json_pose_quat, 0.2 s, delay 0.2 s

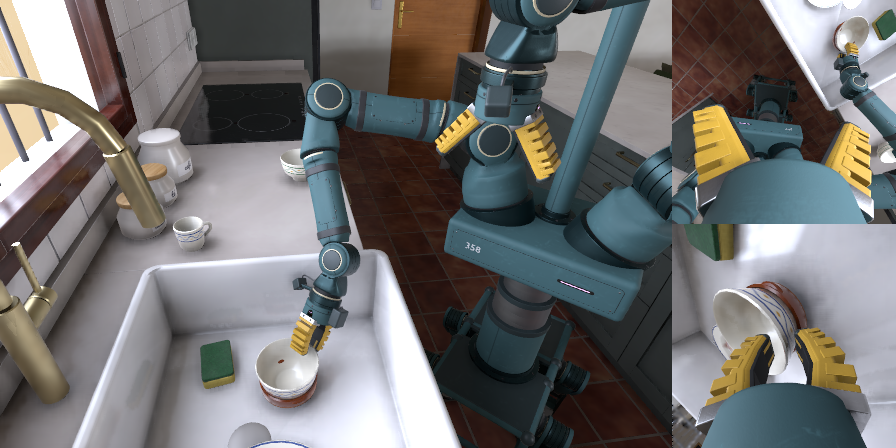R 542 -312 74, 55 -1 -84, -84 5 -55, 26. L 462 -51 538, 0 0 -100, 0 -100 0, 87. Camera 963 77 760, -66 -50 -55, -61 79 1
{"right": {"position": [0.542, -0.312, 0.074], "rotation": [0.203, -0.660, 0.695, -0.200], "gripper": 0.026}, "left": {"position": [0.462, -0.051, 0.538], "rotation": [0.000, -1.000, 0.000, 0.000], "gripper": 0.087}}

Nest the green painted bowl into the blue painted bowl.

{"right": {"position": [0.524, -0.313, 0.137], "gripper": 0.024}}
